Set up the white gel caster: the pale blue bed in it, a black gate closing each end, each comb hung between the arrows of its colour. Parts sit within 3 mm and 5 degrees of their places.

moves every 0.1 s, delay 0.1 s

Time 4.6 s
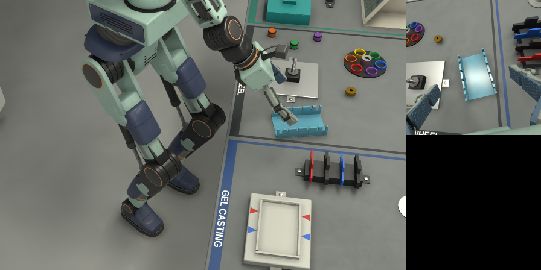C547 R553743497561579505508501400138e461617517

R511507504499499500500
R505505502
R502503500
hold
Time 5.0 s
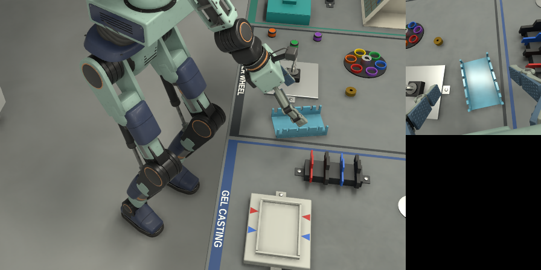C547 R558746499561579505509500400138e465621513

R500501500
hold
hold
hold
R501500499500500500490
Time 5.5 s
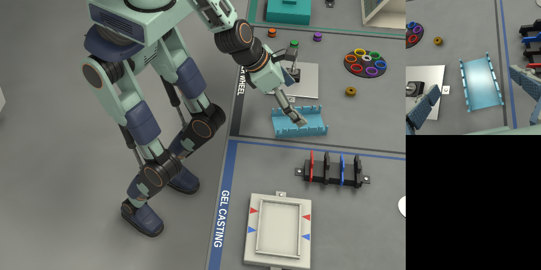C547 R558746499561579505509500400138e465621512

R502501498
R503504497
R503507496
R502510497
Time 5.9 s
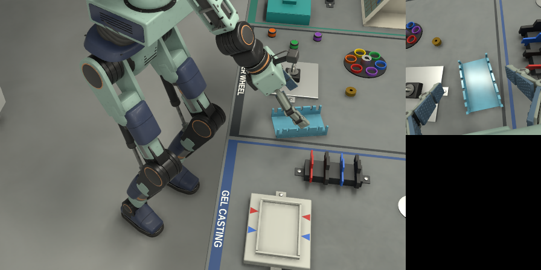C547 R559747498561579505509500400128e466622512

R501513498500501499490
R501514498
R500513499500500500485
R500511501
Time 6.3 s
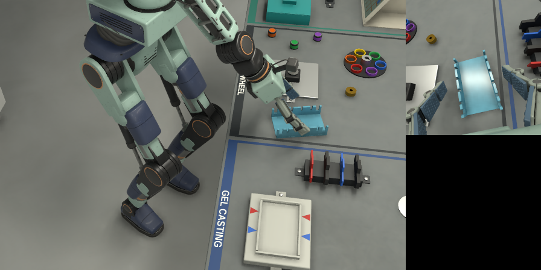C547 R560753497562578505508500400116e464628507

R500509501500500500485
R500505500
hold
hold
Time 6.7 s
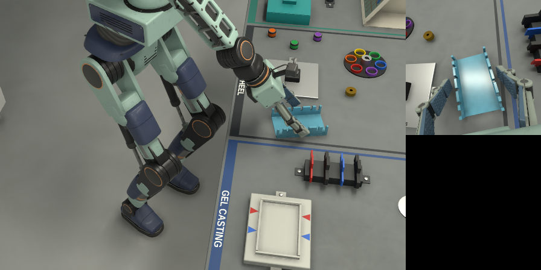C547 R560756497562579505508500400098e464632504

R500500500500500500477
hold
hold
hold
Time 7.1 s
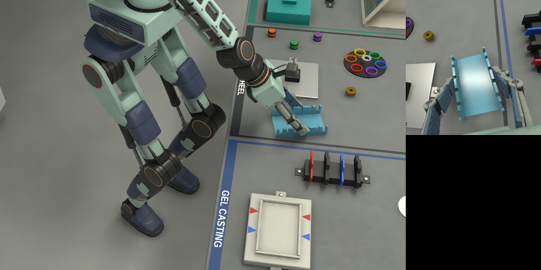C547 R560756497562579505508500400079e464632504

hold
R500500500500500500493
R500500500500500500504
hold
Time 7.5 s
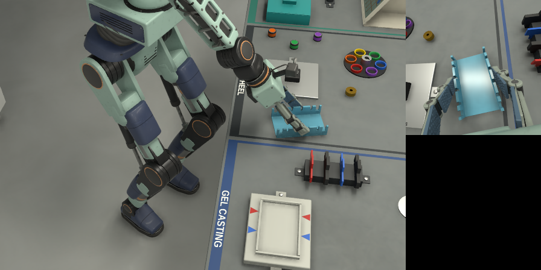C547 R560756497562579505508500400079e464632504

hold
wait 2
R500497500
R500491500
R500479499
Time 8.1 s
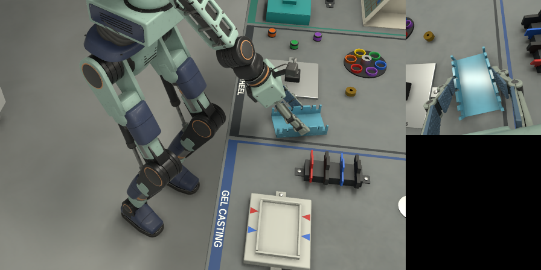C547 R560754497562579505508500400079e464630505

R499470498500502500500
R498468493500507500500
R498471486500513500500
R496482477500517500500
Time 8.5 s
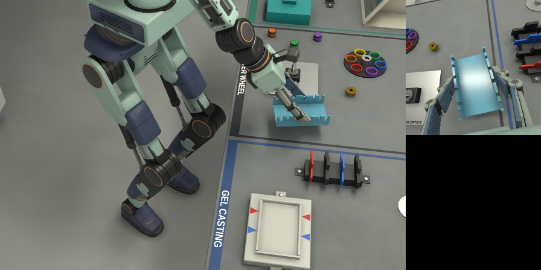C547 R559741493562579498497500400079e465618516

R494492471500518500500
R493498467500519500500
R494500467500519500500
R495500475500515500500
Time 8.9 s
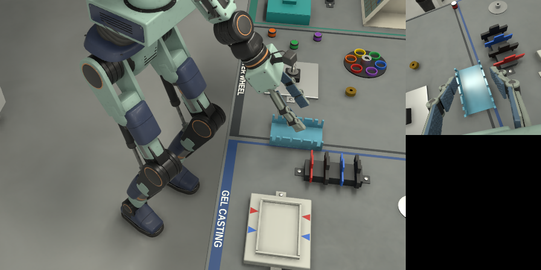C547 R556739480559579481470500405074e461619515

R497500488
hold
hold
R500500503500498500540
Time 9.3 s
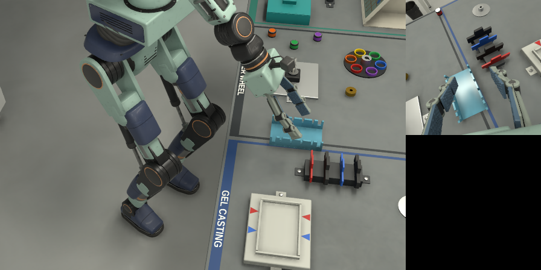C547 R555739477557579478464500407074e460620514

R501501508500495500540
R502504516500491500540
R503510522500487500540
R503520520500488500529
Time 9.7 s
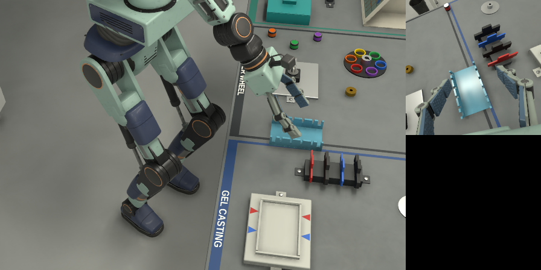C547 R556741483560579485476500403113e460620514

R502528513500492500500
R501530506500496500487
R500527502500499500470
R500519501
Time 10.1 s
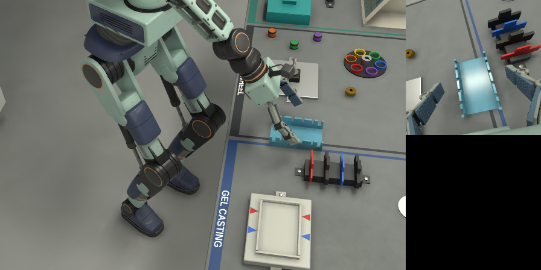C547 R557752487561579490483500401125e457630505

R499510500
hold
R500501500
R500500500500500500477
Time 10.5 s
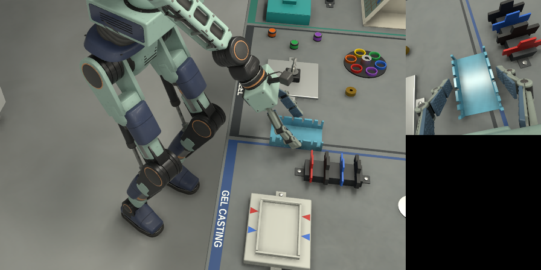C547 R557756487561579490483500401098e455637501

R500500500
hold
hold
hold
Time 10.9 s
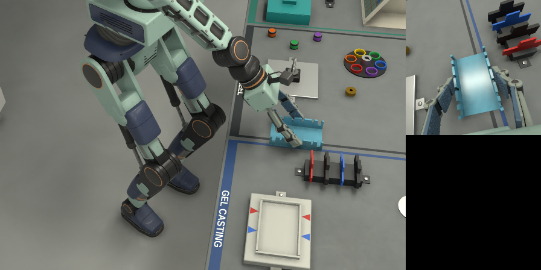C547 R557756487561579490483500401079e455637501

R500500500500500500493
R500500500500500500504
hold
hold
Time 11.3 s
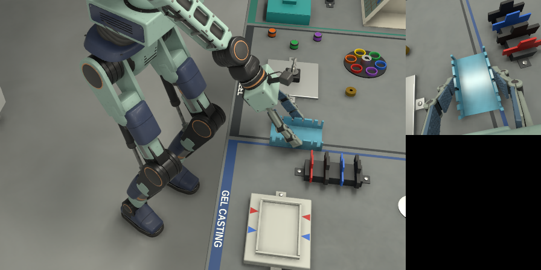C547 R557756487561579490483500401079e455637501

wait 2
R500497500
R500491500
R500479500500501500500
R500470500500502500500
R500468500500507500500
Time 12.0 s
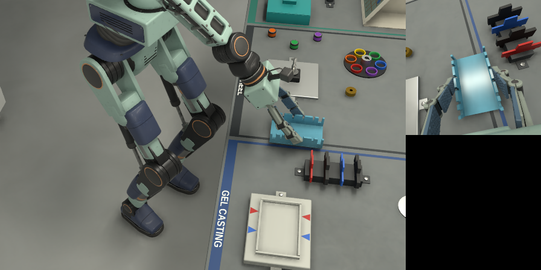C547 R556750487561579489482500402079e457628507

R500472500500513500500
R499483499500516500500
R500493499500518500500
R500497499500519500500
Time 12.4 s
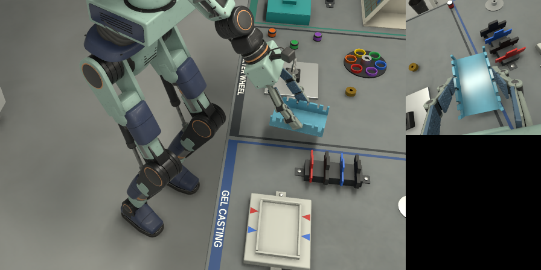C547 R556740487557579477463500407079e454625510

R499499498500519500500
R499500493500519500500
R498500486500519500500
R494500472500519500500
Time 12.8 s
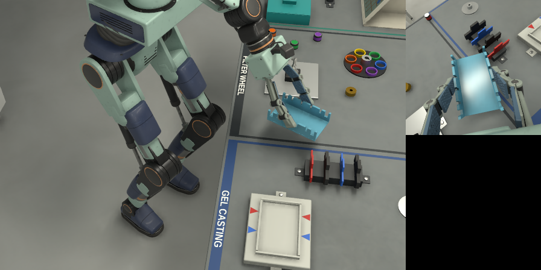C547 R556739484548579462437500422079e456629506

R492500461500519500500e506507494
R491500453500519500500e505509493
R490500450499520500500
R490499450499520500500
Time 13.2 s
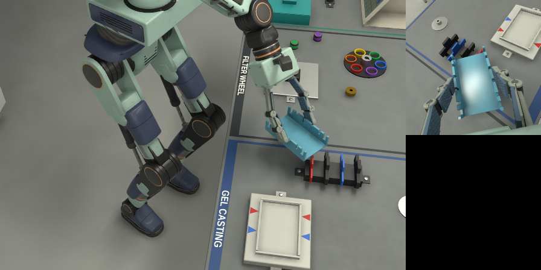C547 R552740467534579450417500444079e459632504

R490499450499519500500
R490500449500519500500e510513492
R490500449500519500500e511516491
R490500450499519500500e514517491
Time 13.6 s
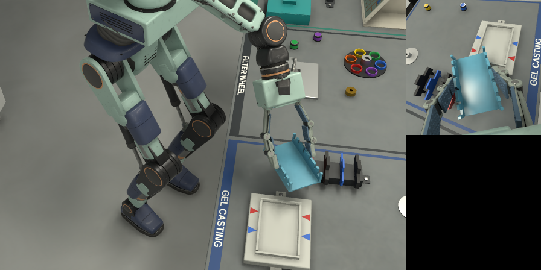C547 R547740444518580442404500471079e464638500

R491499451499519500500e517518491
R491501452499519500500e519520491
R491503457499518500500e520522492
R494508470499515500500
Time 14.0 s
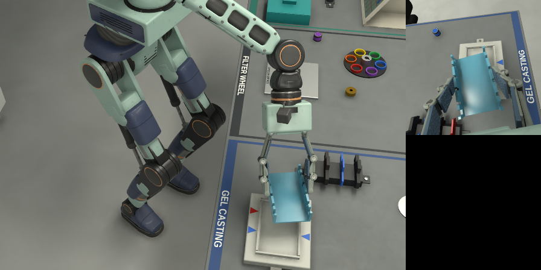C547 R543740425502580440400500496079e470644497

R496511481499511500500
R499513491498506500500
R500512498
R500508501
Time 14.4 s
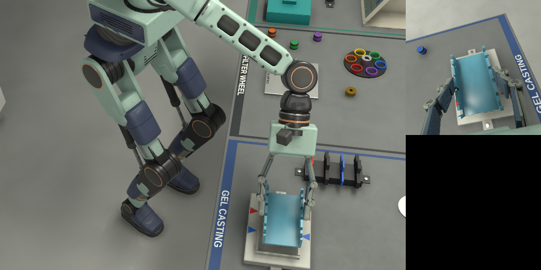C547 R541745415491579439401500514079e477653495

R500503500
R500501500
hold
hold
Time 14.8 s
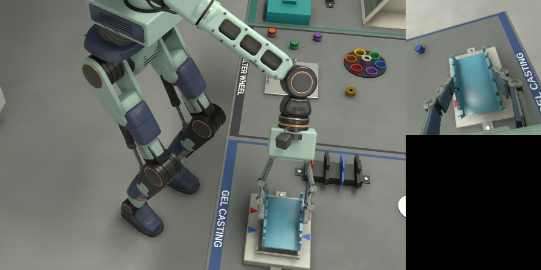C547 R541747416492579439401500514079e477653495

R500500500
hold
R499502500
R497503500500501500500
R497504500
R497504500
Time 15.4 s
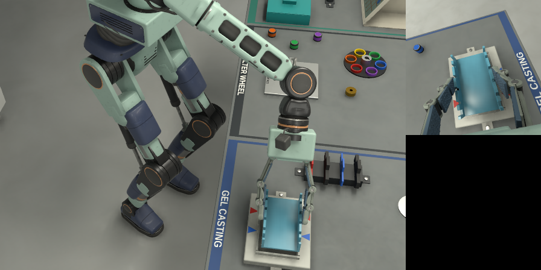C547 R540748416491579439401500515079e477654494

R498504500
R499504500
R500504500
R500504500500500499500
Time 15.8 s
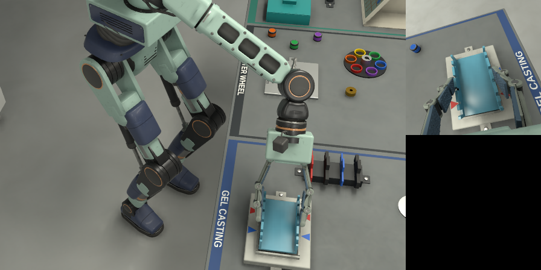C547 R539750416491579439401500515079e477655494

R500503500
R500503500
R500503500
R500503500
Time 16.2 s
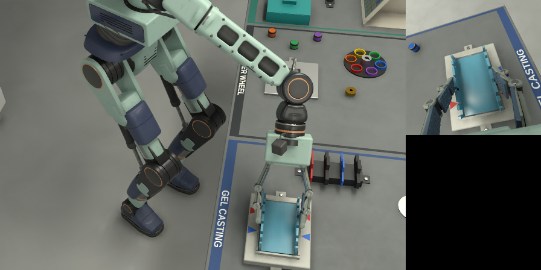C547 R539752416492579439401501515079e477655494

hold
R500501500
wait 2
R500501500500500500528
hold
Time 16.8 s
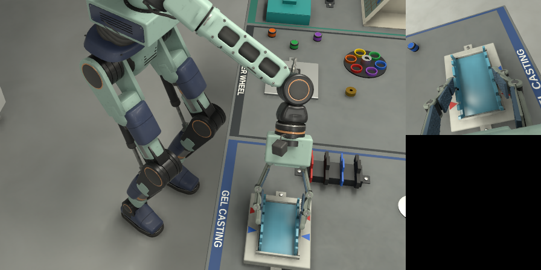C547 R539752415491579439401501515079e478656494

hold
hold
hold
hold
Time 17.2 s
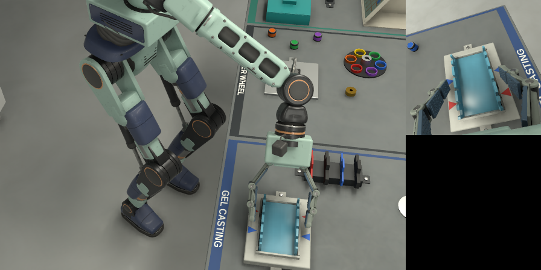C547 R539752416491579439401501515108e477656494

R500498500
R500494500
R500488500
R501481500500499500500
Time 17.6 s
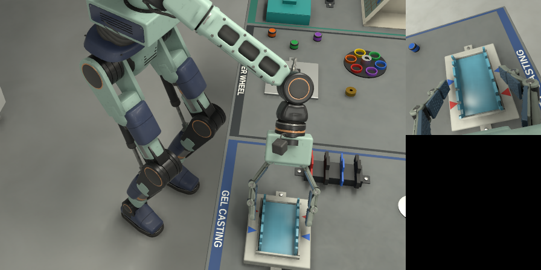C547 R539750416491579439401501515108e477654494

R502480503500495500500
R504487507500489500500
R507495510500485500500
R510499513501483500500e482494500
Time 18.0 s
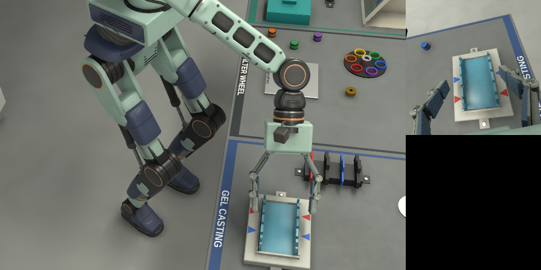C547 R541744418500579438400501500108e472648496

R513500517501481500500
R512500517500481500500
R512499517500482500500
R512500517500482500500
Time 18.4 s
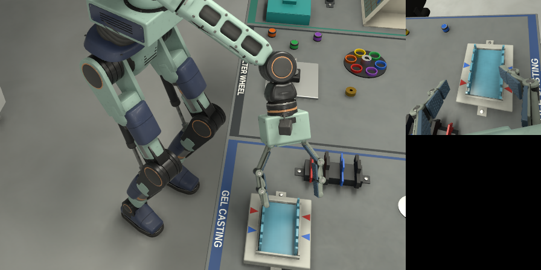C547 R546743425515579440403500475108e467646496

R512501518500481499500
R512500518500481499500
R512499518500481500500
R513500517501482500500e489500500
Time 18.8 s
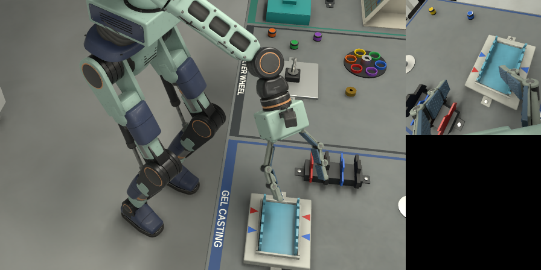C547 R552743433533578448416500446108e460643498

R513501518501482500500e490502499
R512501518500481500500
R512500518500481500500
R512500517500482500500
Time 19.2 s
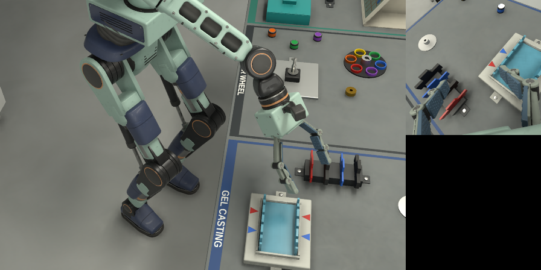C547 R558743441546579459434500425108e456643497

R512500518500481500500
R512500519501481499500
R512500519501481499500
R511502517500481500500
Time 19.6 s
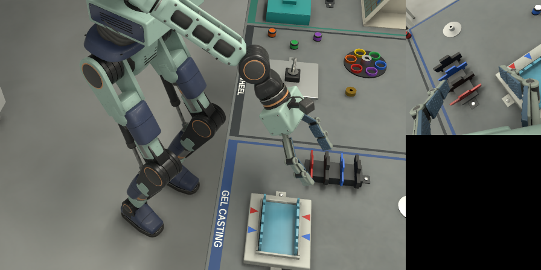C547 R563743449556579474458500409108e452649495

R511504516500481500500
R509507514500482500500
R506508510500486499500
R503508505500492499500
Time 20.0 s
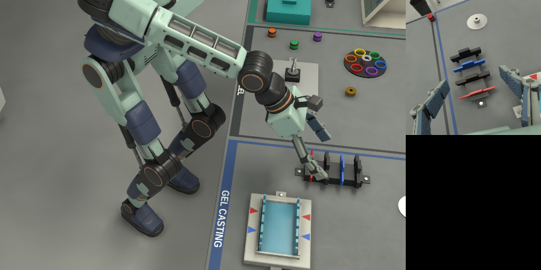C547 R567746455561578489482500402108e448663492

R501506502500496500500
R501503501
R500502500
hold
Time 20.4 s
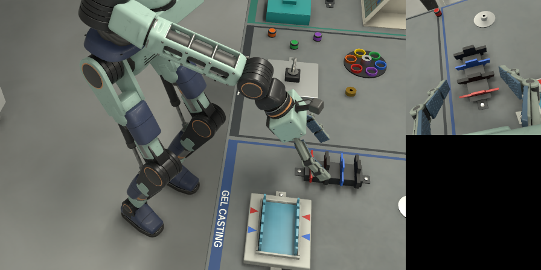C547 R568748455561578491485500401108e448666491

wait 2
R501501499
R503502499499501500497
R505506499
R506509499499500500496
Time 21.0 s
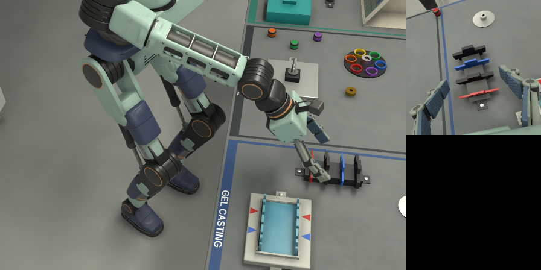C547 R569749455561578490484500401105e449666491

R504512499
R502510500500500501497
R500506500
R500504499
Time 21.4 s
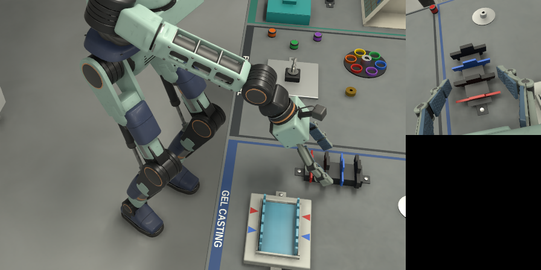C547 R570753455561579490484499401098e451667490

hold
hold
R500500501500500499485
hold
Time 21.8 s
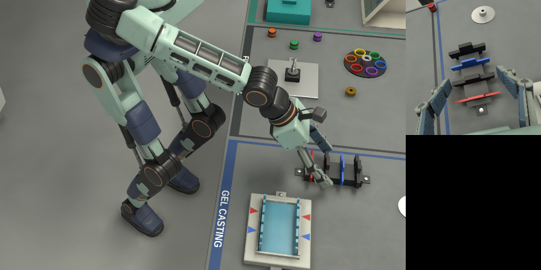C547 R570754454561579490484499401097e451668490

hold
R500500499500500501493
R500499499
R500496500
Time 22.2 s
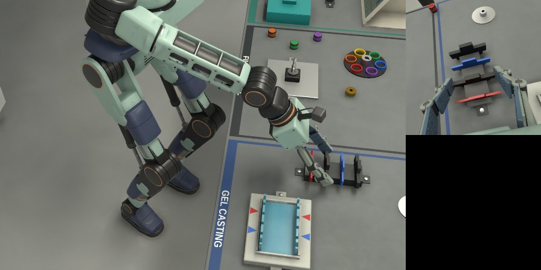C547 R570754454561579490484499401087e451668490

R500492501
R500481500
R500471499500501500500
R498468499500503500500
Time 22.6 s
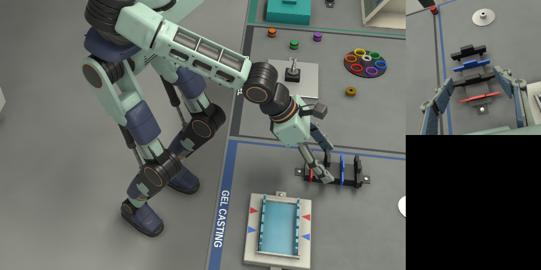C547 R570748454561579489484499401087e450663491

R497471498500506500500e496479506
R495481495500512500500
R492491492500517500500
R490497490500518500500
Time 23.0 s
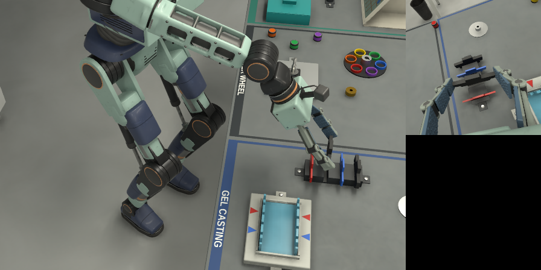C547 R568737453559579481470499404087e451651495

R488499488500519500500
R487500487500519500500
R487500488500519500500
R487500488500520500500e515482510
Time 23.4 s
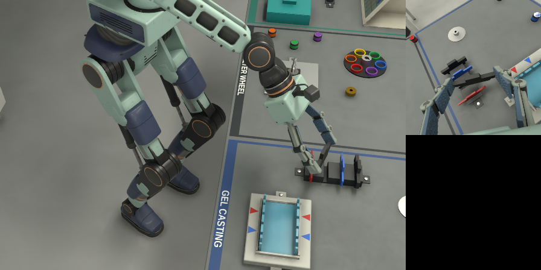C547 R563737448552578466445499416087e458637501

R487500488500520500500
R488500488500519500500
R487500488500519500500
R487500488501519500500
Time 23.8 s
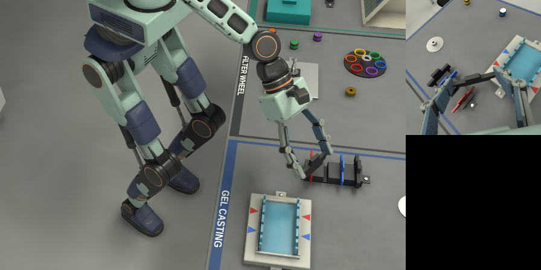C547 R557737443540578452424500435087e462634503

R487500488501520500500
R488500489500519500500
R488500489499519501500
R487500489500519501500e511504498
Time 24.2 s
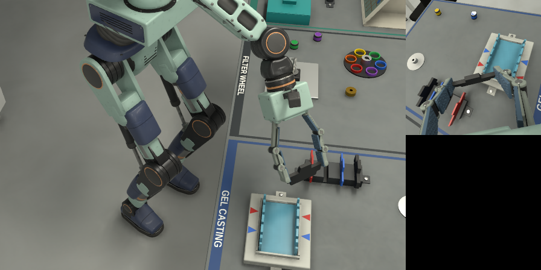C547 R552737438527579444410500457087e466633503

R487500489500519500500
R487500489500519500500
R488500489500519500500
R489502490500519500500
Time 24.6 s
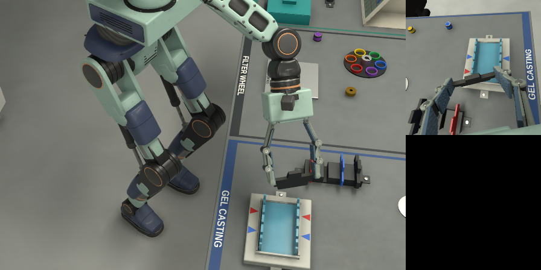C547 R546737433507579439401500489087e473636502

R489504491500517500500
R493505494499514500500
R495507497499510500500
R498508499500505500500
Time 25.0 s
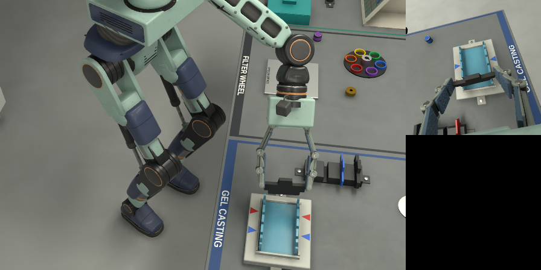C547 R542738430494579439401501511087e477638501

R500507499
R500504499
R500502500
hold
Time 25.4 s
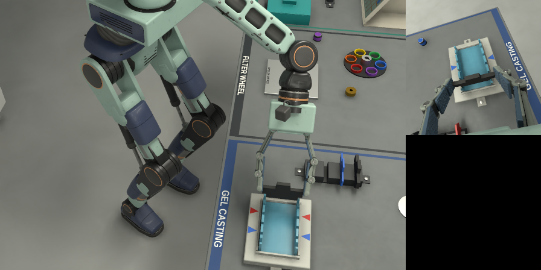C547 R541741429491579439401501515087e479640501

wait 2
R500501500
R500502500
R500503500499500501500
R501504500
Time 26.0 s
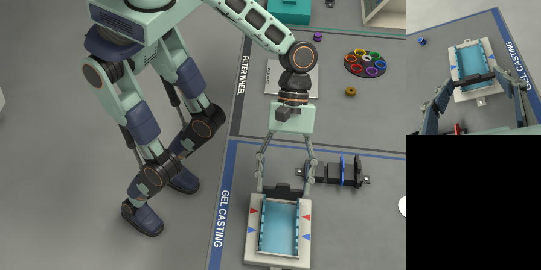C547 R541742429491579439401501515087e479641500

R501505500
R500505500
R500505500
R500505501e498505497
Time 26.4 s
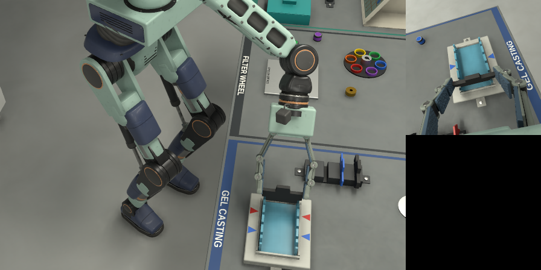C547 R542744429491578438401500515087e480642500

R500504500
R500504500
R500505500
R500505500
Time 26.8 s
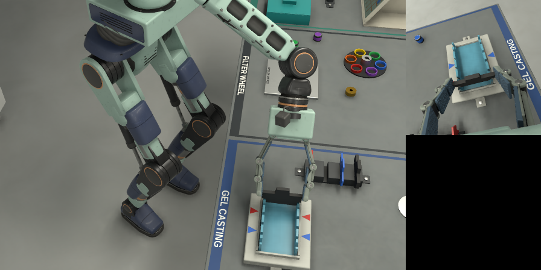C547 R542746429491578438401500515087e480644499

R500505500
R500505500
R500505500
R500505500
